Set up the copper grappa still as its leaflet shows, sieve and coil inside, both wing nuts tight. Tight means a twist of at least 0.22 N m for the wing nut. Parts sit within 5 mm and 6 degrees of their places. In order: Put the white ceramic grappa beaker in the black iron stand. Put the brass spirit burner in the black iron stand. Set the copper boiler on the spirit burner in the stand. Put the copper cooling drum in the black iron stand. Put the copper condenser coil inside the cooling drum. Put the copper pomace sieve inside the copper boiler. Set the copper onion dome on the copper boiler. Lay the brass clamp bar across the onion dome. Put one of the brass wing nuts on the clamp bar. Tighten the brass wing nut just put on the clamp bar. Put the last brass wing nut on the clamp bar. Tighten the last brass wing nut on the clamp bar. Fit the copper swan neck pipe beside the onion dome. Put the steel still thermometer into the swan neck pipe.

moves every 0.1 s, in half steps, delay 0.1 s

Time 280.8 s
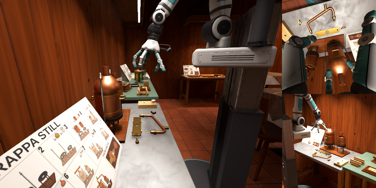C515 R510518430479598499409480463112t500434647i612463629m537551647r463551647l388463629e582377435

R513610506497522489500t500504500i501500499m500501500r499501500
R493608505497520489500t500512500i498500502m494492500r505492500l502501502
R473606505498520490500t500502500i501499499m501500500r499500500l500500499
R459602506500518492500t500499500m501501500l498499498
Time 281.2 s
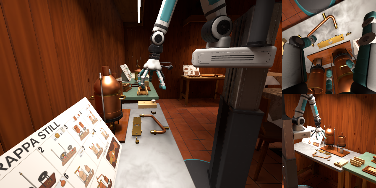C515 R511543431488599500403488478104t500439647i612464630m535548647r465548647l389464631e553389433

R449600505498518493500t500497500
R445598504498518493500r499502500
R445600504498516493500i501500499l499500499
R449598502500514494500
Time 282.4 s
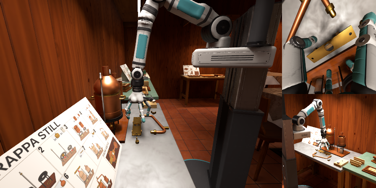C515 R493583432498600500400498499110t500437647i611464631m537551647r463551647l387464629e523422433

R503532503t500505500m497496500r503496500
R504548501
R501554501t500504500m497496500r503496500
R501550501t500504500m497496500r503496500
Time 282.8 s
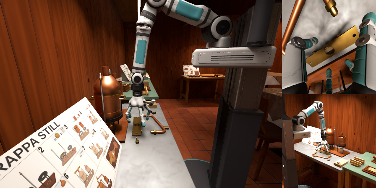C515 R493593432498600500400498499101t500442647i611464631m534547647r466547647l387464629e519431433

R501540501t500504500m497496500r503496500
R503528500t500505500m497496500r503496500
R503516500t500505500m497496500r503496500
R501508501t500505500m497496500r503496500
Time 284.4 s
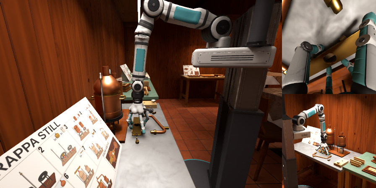C515 R493600432498600500400498499069t500466647i611464631m527538647r473538647l387464629e516438433

Rt500505500
Rt500505500
Rt500505500
Rt500505500
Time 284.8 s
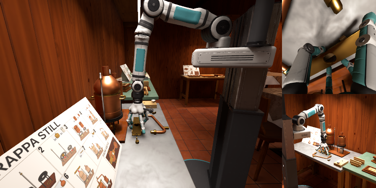C515 R493600432498600500400498499065t500472647i611464631m527538647r473538647l387464629e516438433

Rt500503499m498497500r502497499
Rt500509496i499500500m494492498r506491498l503501503
R501490501t500515492i496501503m491487496r510486495l506502505
R503478500t500517491i494502505m491486495r510485495
R503452500t500518491i495502504m492486496r509485495l506502505
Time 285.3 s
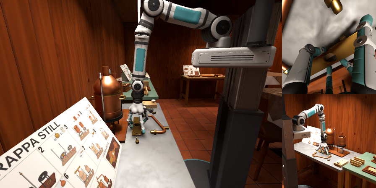C515 R493599432498600500400498499060t500473646i605466636m524536646r476536646l392465634e517437433

R504424501i497501503l506502505
R508402500i498501501m493486496r507484495l506502505
R513394498i499500500l506502504
R515394495i498501501l505501503
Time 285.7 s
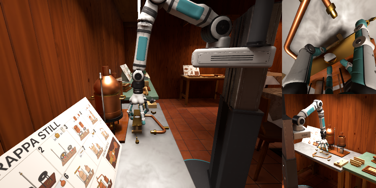C515 R495580432497600500400497499059t500473646i600468640m524536646r476536646l399467639e525419433

R518396492i495502503m494486496r506484496l504501502
R518396492i494502504l505501503
R515396492m494485496l505502503
R509396490
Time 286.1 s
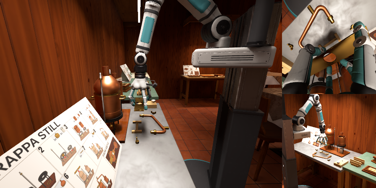C515 R498557430497600500400497499059t500473646i595469643m524536646r476536647l405469642e539401432

R499398489
R485400489m495485496r506484495l503501501
R471402490
R457404491
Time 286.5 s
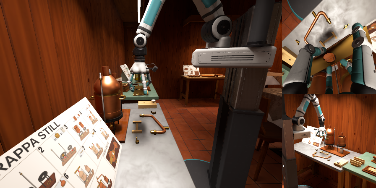C515 R495536427497600500400497499059t500473646i594470644m524535646r476535647l408470644e554389432

R447410490m495485496r505484495l503501501
R441416490
R436420490
R432422492
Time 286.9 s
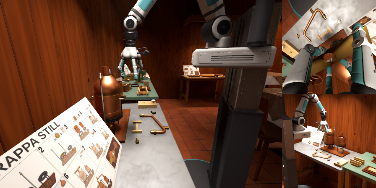C515 R482518425498600500400498499059t500473647i594470644m525535646r476535647l411471645e558386432

R429426492
R423432492m496485496r504483495
R422442494
R429462495
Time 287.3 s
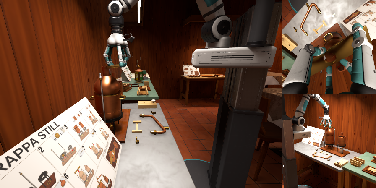C515 R465504423498600500400498499059t500473647i594470644m525535646r475535647l411471645e554389431

R440480497
R459496498
R477504501
R490502502r503482495
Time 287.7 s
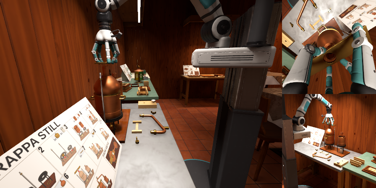C515 R454503422498600500400498499059t500473647i594470644m525535646r475535647l411471645e547394431

hold
R501494501
hold
Rm497484496
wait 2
R503504500500500503500
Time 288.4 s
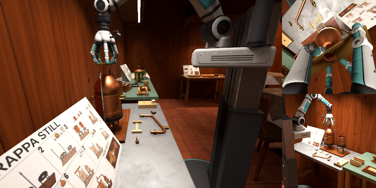C515 R453503422498600500400498499059t500473647i594470644m525535646r475535647l411471645e546394431

R501512499
R501520499500500503500
R501526501r502482495
R503536503
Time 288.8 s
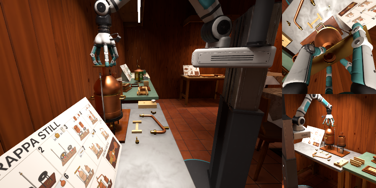C515 R453507422496600500400496499059t500473647i594470644m525535646r475535647l411471645e544396430

R503544503
R503538500
R503524500
R504510501
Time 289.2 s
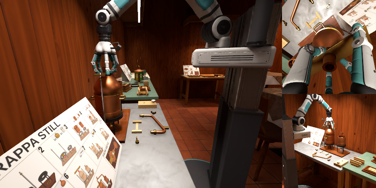C515 R453517422496600500400496499059t500472647i594470644m525535646r475534647l411470645e541399430

R504502501
R504502501
R501500501m498485496r502482495
hold
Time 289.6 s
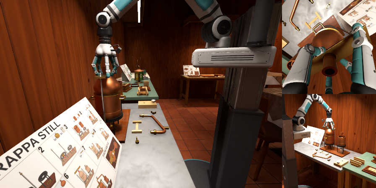C515 R453518422496600500400496499059t500472647i593470644m525535646r475534647l411470645e541399430

hold
R501502501t500510496m499493498r502492498
Rt500501500m499500500r501500500l500501500
R501500501t500499500m500501500r499500500l500501500
Rm501500500r499500500l499500500
Rt500499500m501500500r499500500l499500500
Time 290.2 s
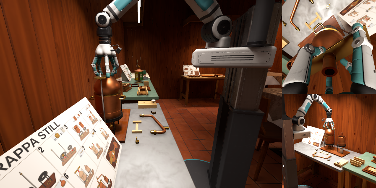C515 R453518421497600500400497499063t500470647i593469644m525536647r474536647l410470645e540399430

Rt500499500m501501500r499501500l501500500
Rt500495500i501500499m504504500r496504500l499500499
R503484503t500487500i509497494m505506500r494506500l494499497
R504436501t500478499i510497493m507508500r494508500l482496489
R509404502t500483499i516495488m505507500r495507500l480495487
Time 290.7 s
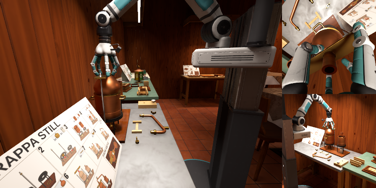C515 R453512422496600500400496499081t500458647i599467640m530541647r470541647l404469641e543397430

R519422509t500492500m503504500r498504500
R523458516i509497493m501501500r499501500l491497493
R516482512m499499500r501499500
Rt500501500r501498500
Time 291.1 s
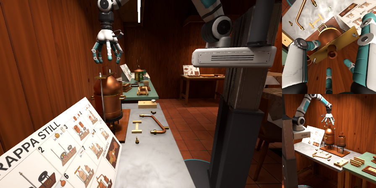C515 R456501424496600500400496499092t500449647i612463630m533545647r467545647l388464630e550392432

R504498501i501500499m498498500r502498500
R504498501m498498500r502497500
Rm498497500
Rm498497500r502497500
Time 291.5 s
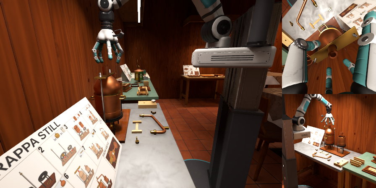C515 R456501424496600500400496499087t500450647i613463629m531542647r469542647l388464629e550392432

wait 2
Rt500499500r500500499
Rt500492502i495502505m504506502r495506502l505501504
Rt500482503i486505511m513517503r487518503l514504511
Rt500470502i477507515m518525501r481527501l522507515
Rt500469498i477507513m519526497r482526497l522507513
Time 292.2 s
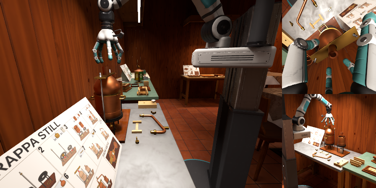C515 R456501424496600500400496499110t500437649i605466636m537551650r462551650l395466636e550392432

Rm512517497
Rt500489497
Rm502503499
Rr499501500
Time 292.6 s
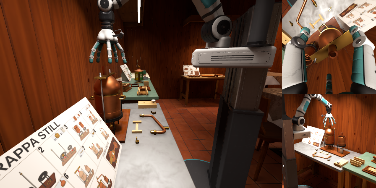C515 R456501424496600500400496499158t500411647i586472646m552572647r448572646l413472646e550392432

hold
R510496507501498501500t500504500i497501500m499498500r502497500l503501500
R531494520500494506500t500508500i493502500m497495500r504494500l507502500
R555494537501490511500t500510500i491503500m495493500r506492500l509503500
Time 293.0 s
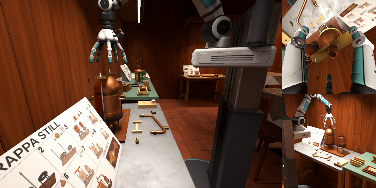C515 R458501424495600500400495498158t500412647i584473646m552571647r449571647l416472646e553390432

R579504556502484521500t500511500i490503500m494492500r506491500l510503500
R591520567504478528500t500509500i490503500m494492500r506491500l510503500
R589540568507474528500t500506500i490504500m494491500r506491500l510504500
R579558564511472524500t500505500i489504500m494491500r506491500l510504500
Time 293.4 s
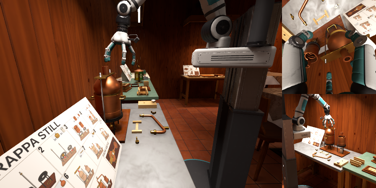C515 R474504437478598500404478484134t500425647i571476646m545561647r456560647l428476646e571380437

R568572562513470512500t500505500i489504500m493491500r507491500l511504500
R562580559514468502500t500506500i489503500m493491500r507491500l511503500
R559584560517468496500t500507500i489503500m493491500r507491500l511503500
R559586557517468496500t500508500i489503500m493491500r507490500l511503500
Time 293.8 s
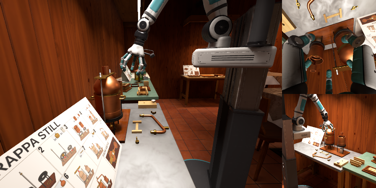C515 R489521450470595503413474459112t500431647i559481646m537551647r464550647l441481646e569381441

R559586557515466495500t500509500i489504500m493491500r507490500l511504500
R558584558514466494500t500509500i489504500m493490500r507490500l511504500
R558584558514468494500t500509500i489504500m493490500r507490500l511504500
R559586560514468494500t500509500i489504500m493490500r507490500l511504500
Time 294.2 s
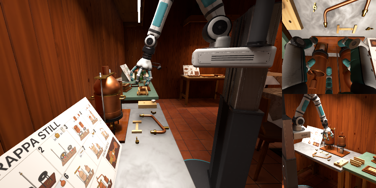C515 R501540462473596507425484435087t500442647i546485647m529540647r472538647l454485647e556388449

R559586562512468492500t500510500i489504500m493490500r506491500l511504500
R559584562509468487500t500510500i495501500m497495500r503496500l505501500
R557584560505470480500t500511500i495501500m497495500r502497500l505501500
R548580552500474476500t500511500l503501500
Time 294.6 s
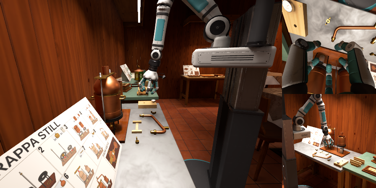C515 R513560475479597508443495418064t500454647i536488647m522530647r478530647l464488647e545401463

R534560537498484479500t500502499i497501499m497497499r502497499l503501499
R522538523497490486500t500506498i489504497m493491497r507491497l511504497
R516530518497492489500t500503500i499500500m499500500r501500500l501500500
R516532518497492492500r499502501
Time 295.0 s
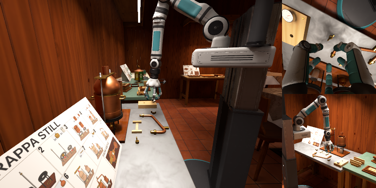C515 R520573482492600504453500411049t500462646i529490645m518524646r482524645l470490645e540411472

R516534518497492492500t500499501i503499501m502503501r498503501l497499501
R513536515495492490500t500501501i503499501m502502501r498502501l498499501
R508542510495494493500t500502500m501501500r499501500
R504534504497496497500t500502500
